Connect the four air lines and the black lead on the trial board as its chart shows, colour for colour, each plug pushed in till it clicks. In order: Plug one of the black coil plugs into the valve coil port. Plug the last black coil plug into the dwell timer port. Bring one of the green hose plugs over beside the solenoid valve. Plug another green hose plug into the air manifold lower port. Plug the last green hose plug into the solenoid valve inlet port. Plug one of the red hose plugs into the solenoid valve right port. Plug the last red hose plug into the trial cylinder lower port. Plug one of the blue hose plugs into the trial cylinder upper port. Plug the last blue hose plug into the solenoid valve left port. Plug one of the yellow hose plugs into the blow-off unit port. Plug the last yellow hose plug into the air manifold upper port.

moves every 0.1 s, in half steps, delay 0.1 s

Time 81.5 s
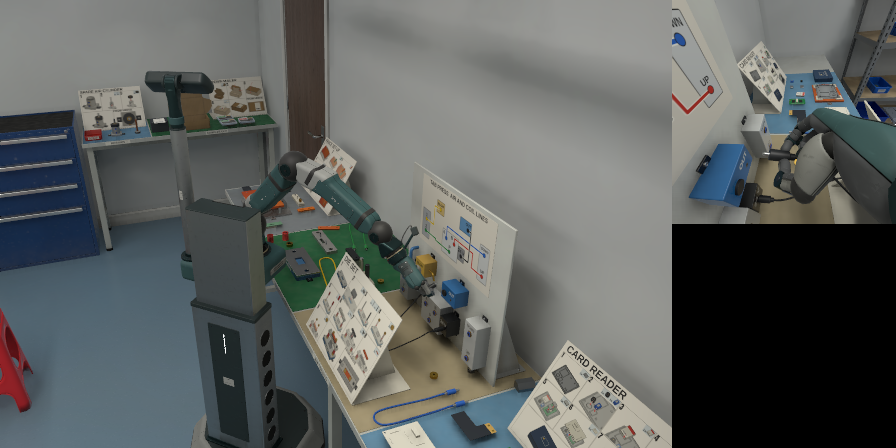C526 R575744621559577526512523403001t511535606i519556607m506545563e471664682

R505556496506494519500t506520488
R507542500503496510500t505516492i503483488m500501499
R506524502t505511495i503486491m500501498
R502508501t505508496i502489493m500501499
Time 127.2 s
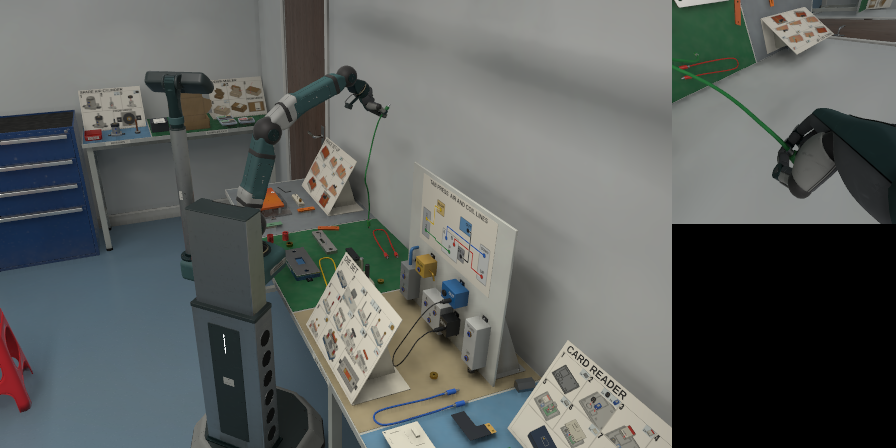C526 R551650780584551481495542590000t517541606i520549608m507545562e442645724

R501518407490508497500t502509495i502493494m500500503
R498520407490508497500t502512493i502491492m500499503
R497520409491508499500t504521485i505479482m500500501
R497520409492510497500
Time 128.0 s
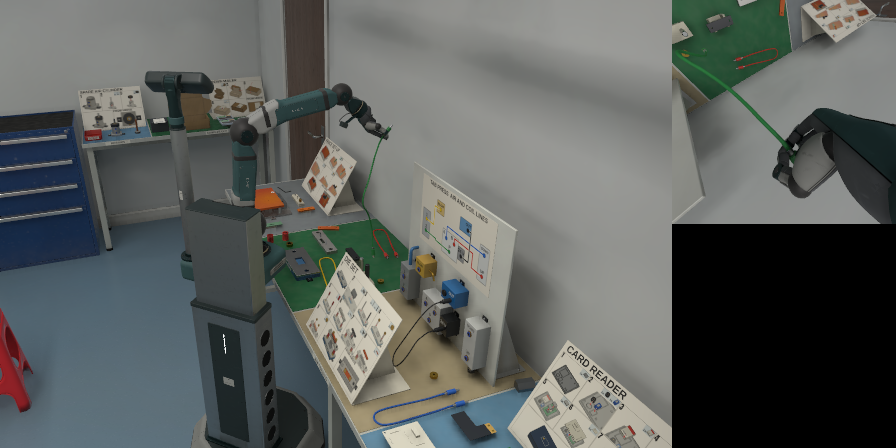C526 R550659742584541464510553584000t517541606i520549608m507545563e423643713

R498518407494512488500t502511494i502491493
R498518407492512487500m500499502
R498520407491512486500t502512493i502490492m500499503
R500528408489512487500t503514491i503487490
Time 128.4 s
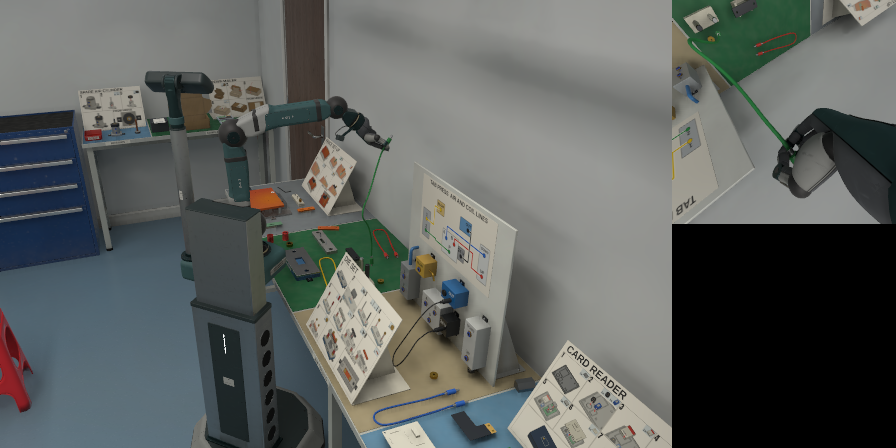C526 R549663722584531455522556580000t517541606i519550608m507544564e415644712

R503534411488512489500t503515490i503486489
R510544418486510492500
R517554429483506493500i503487489
R527568446482502497500t504521485i505479481m500500499
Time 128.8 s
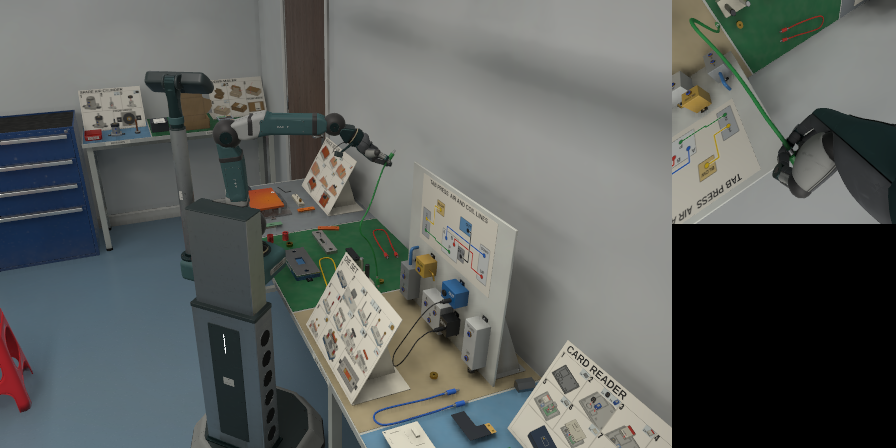C526 R551672706582520447531562572000t517541606i520549608m507544565e412644713

R531576461485498504500
R517580470489498509500t503515490i503487489m500501499
R494582478493500510500t503513491i503488490
R465572484500504510500t503514491m500500501
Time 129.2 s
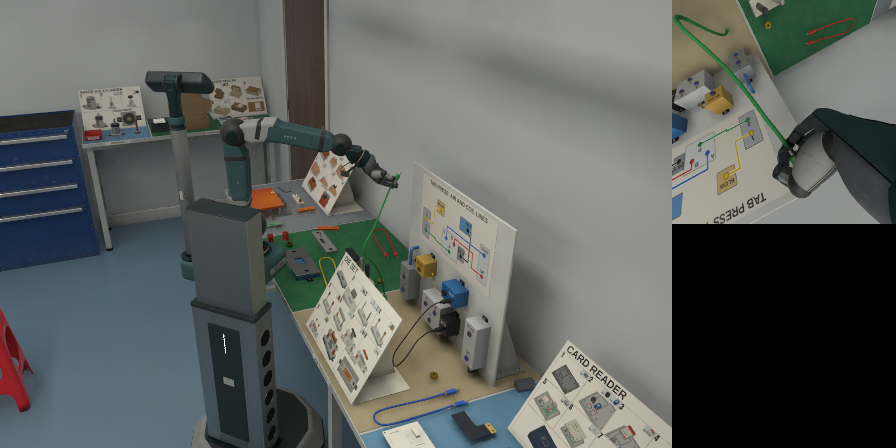C526 R554689699582519446528569566000t517541606i519549608m507545564e417643714

R444564489507508510500t503517489i503485488
R443564490510510517500t504518488i504484487
R451568489512512524500i504485487
R469572485514514532500t503516489i503486488
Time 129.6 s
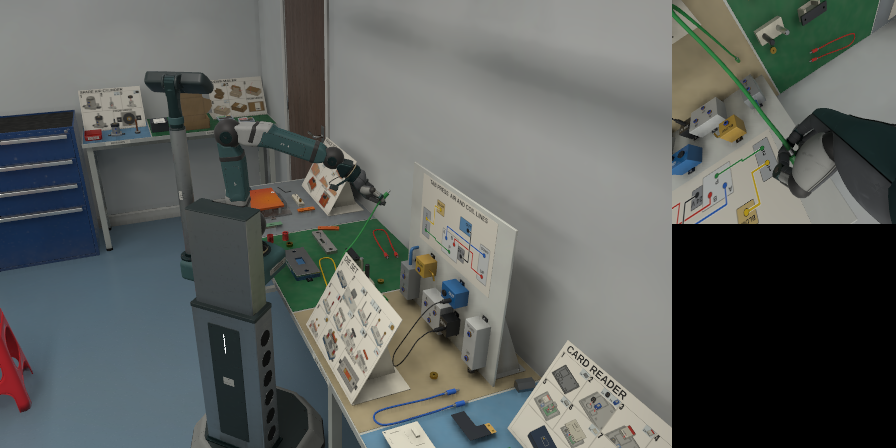C526 R542704697575532442525568569000t517541606i519550608m507545564e413644714

R481574481512514538500i503485488
R494572478509514541500t504517488i504485487
R502568477509512541500t503517489
R512572477504506542500t503516490i503486489
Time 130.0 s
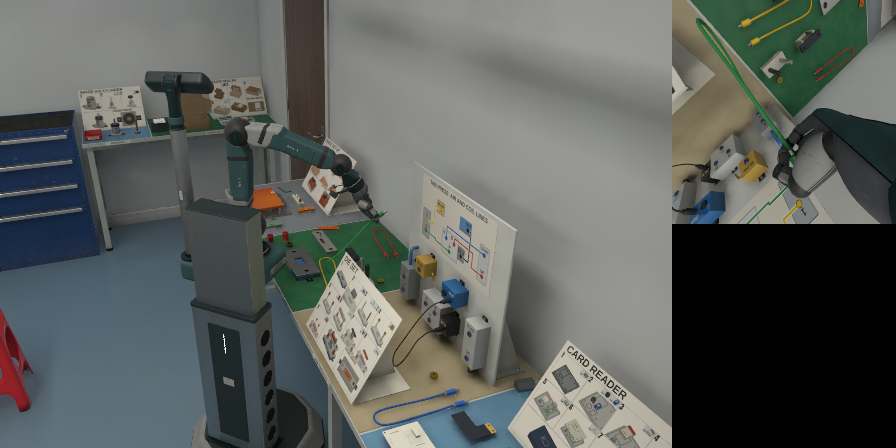C526 R539720692556556439512568572000t517541606i519550608m507545564e426643713

R522576474502498541500t503514491i503487490
R530578475498492536500t503512493i503489492
R535580476498486530500t503514491i503488490
R537580477497480528500t503516490i503486489
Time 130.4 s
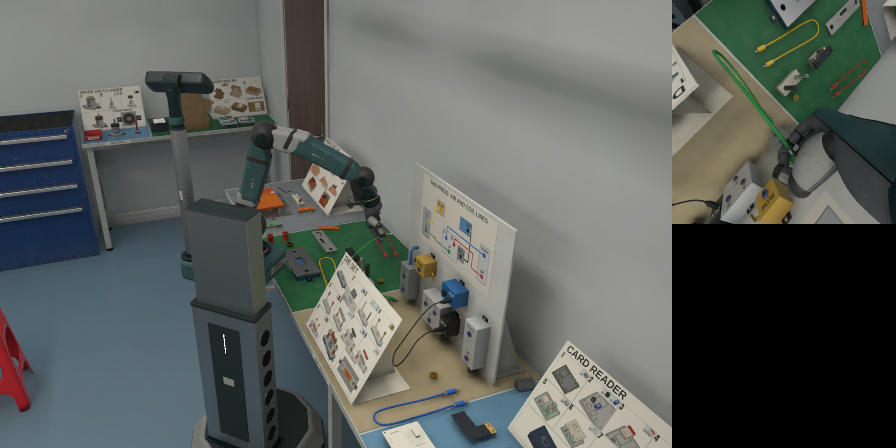C526 R545738687542569441489569572000t517541606i519550608m507545564e448646710

R535580479497476525500t503515490
R534580478499478519500t503513492i503488491m500500499
R530580472499480514500t502512493i502489492
R523578465499482512500t503513492i503488491
